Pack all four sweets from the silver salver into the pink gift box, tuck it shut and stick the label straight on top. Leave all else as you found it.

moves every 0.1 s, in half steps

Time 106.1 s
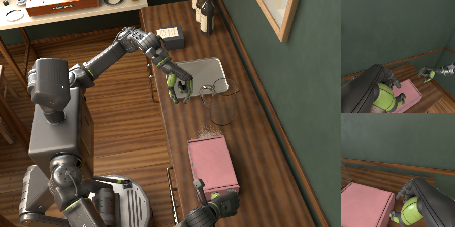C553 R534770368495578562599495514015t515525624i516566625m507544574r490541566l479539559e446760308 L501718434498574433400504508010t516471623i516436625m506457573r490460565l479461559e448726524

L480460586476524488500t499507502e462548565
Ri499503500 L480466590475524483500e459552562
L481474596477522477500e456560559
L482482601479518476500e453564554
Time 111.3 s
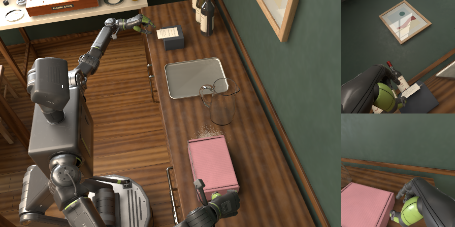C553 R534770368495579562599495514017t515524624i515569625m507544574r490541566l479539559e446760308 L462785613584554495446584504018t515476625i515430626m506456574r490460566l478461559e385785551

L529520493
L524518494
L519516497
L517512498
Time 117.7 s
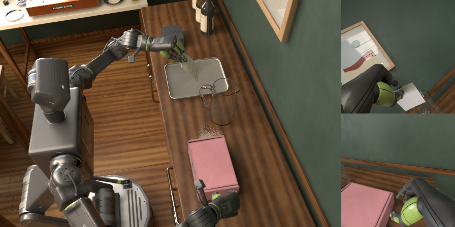C553 R534770368495579562599495514017t515524624i515569625m507544574r490541566l479539559e446760308 L505724484571569485433573514000t516460624i517449625m506456566r490459559l478460554e428759547

L513512402497492495500
L515516405497492495500
L517524405497492495500
L518530408496492493500
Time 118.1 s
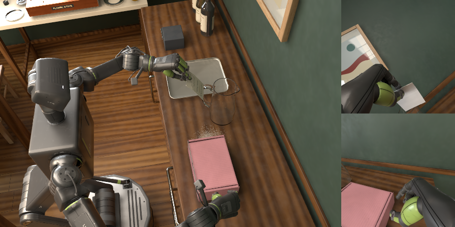C553 R534770368495578562599495514017t515524624i515569625m507544574r490541566l479539559e446760308 L508728463574566488435575509000t516460624i517449625m506456566r490459559l478460554e445761531

L520534410496490493500e555520424
L520538414496490493500e545522423
L522542417494490490500e536530425
L523548419495492488500e527536422
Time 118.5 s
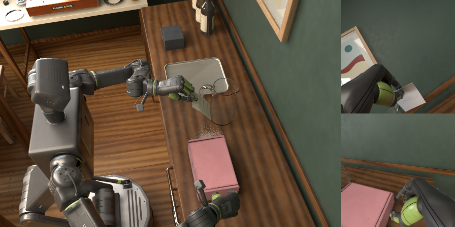C553 R534770367495578562599495514017t515524624i515569625m507544574r490541566l479539559e446759308 L513736443579561491439579501000t516460624i517449625m506456566r490459559l478460554e455766514

L522552425495492488500e520534431
L520548433494492490500e516522440
L520546441494492490500e512518447
L519544445494494490500e507522448
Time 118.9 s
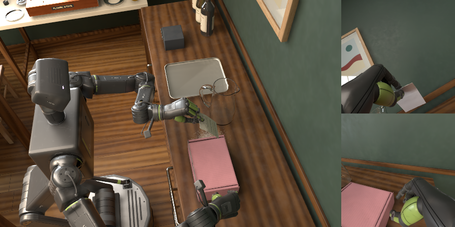C553 R534770367495578562599495514017t515524624i515569625m507544574r490541566l479539559e446759308 L518747428584555494445583495000t516460624i517449625m506456566r490459559l478460554e458772501

L518544447494494490500e504528447
L520544449496494491500e502526447
L519546451496494491500e500524446
L519546451494494490500e498524446
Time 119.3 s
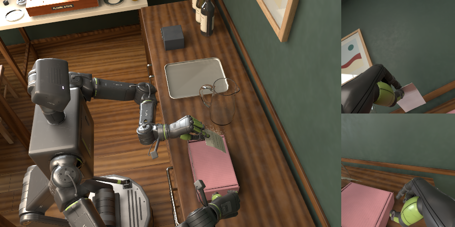C553 R534770368495578562599495514017t515524624i515569625m507544574r490541566l479539559e446760308 L523757416587548496451587489000t516460624i517449625m506456566r490459559l478460554e458777490

L516540455494496490500e501510451
L512532462496496493500e506492462
L506518479e506488477
hold
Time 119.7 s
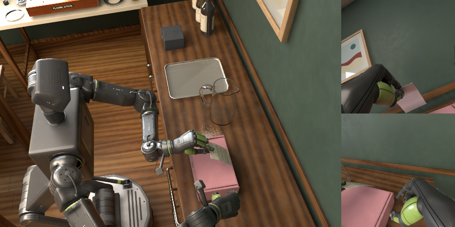C553 R534770367495578562599495514017t515524624i515569625m507544574r490541566l479539559e446760308 L526764408590544497457589485000t516460624i517449625m506456566r490459559l478460554e459778482

L498498501500500500500
L497498503
hold
R497500510 L495506505504500501500e503492503
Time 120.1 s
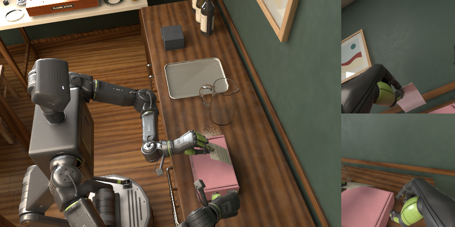C553 R534770368495578562599495514017t515524624i515569625m507544574r490541566l479539559e446760308 L526764408590544497457589485000t516460624i517449625m506456566r490459559l478460554e459778481

R496504522 L492518506507500504500e506482510
R497506536 L489524510507500506500e504488509
R497508545 L485526509505500505500e500500508
R495510550 L481528503502500507500
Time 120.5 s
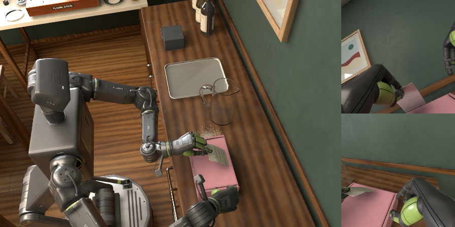C553 R534771373495578562599495514017t515524624i515569625m507544574r490541566l479539559e448761309 L524769409589546499454588489000t516460624i517449625m506456566r490459559l478460554e460776484

R495510557 L478526498500500506500
R497512559 L476524496500500508500
R495512559 L480524499499500510500
R496510553 L484526500498500514500
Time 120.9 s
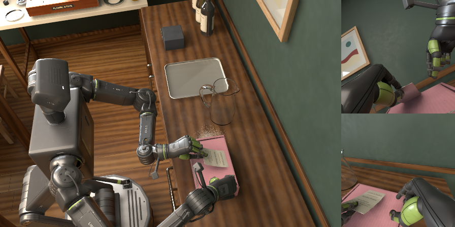C553 R534775386495579562599496514017t515524624i515569625m507544574r490541566l479539559e452763313 L520776409585552500448585489000t516460624i517449625m506456566r490459559l478460554e458779483

R496508547 L484528500498498516500
R496508538 L488526499497498518500e496508491
R496506530 L492524500497500520500e501496496
R497502520 L496514501496500514500e504490499
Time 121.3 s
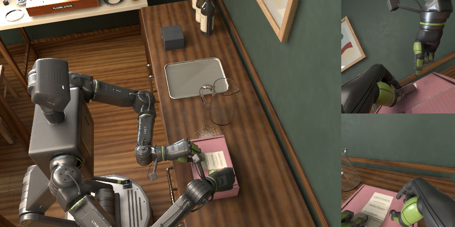C553 R534777394495579562599496514017t515524624i515569625m507544574r490541566l479539559e455764316 L517782408578563499437577488000t515460624i517449625m506456566r490459559l478460554e457781483

R498498508501500498500
hold
L496498501
hold
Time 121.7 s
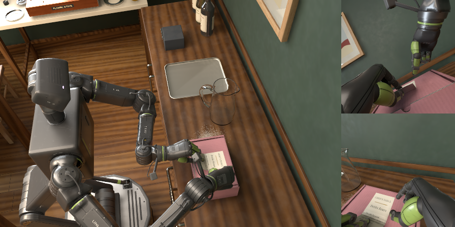C553 R534777395495578562599495514017t515524624i515569625m507544574r490541566l479539559e455764317 L517783408576565499436576487000t515460624i517449625m506456566r490459559l478460554e458780483

L498498501
R497498503
R497496505 L498498506
hold
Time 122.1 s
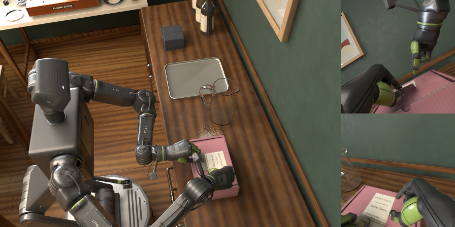C553 R534777395495578562599495514017t515524624i515569625m507544574r490541566l479539559e455764317 L517783408576565499436575487000t516460624i517449625m506456566r490459559l478460554e458780483

hold
hold
R492502523
R486508546
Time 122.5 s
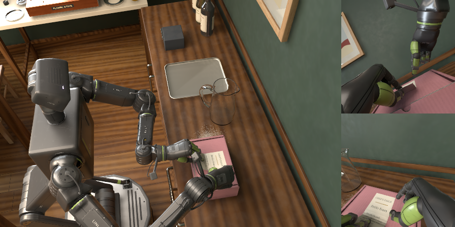C553 R534777397496578562599495514017t515524624i515569625m507544574r490541566l479539559e456765317 L517783409576565499436575487000t516460624i517449625m506456566r490459559l478460554e458780483

R480512561
R479514563 Lt501497499i501503499
R484520545 Lt500499500i500501500
R490526524 Lt500501500i500499500
